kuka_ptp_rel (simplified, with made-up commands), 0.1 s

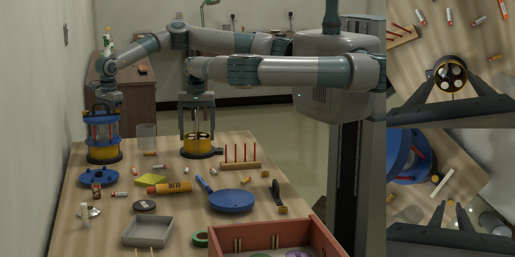R joints 105 49 -124 67 -71 74 0, 698 -505 49, 0 0 -100, 22 -98 0, 34. L joints 95 -13 -97 86 95 -82 -24, 468 -228 65, 0 0 -100, 84 -54 0, 100. Torso joints 618. Base. Camera 1364 1465 688, -44 -85 -30, -88 47 -3

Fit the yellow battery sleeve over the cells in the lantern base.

R: PTP_REL {A1 -0.75, A2 0.03, A3 -0.05, A4 0.13, A5 -0.19, A6 -0.82, A7 0.14}
L: PTP_REL {A1 -0.02, A2 0.01, A3 0.01, A4 -0.01, A5 0.01, A6 0.00, A7 -0.06}
L: GRIP(111.6)
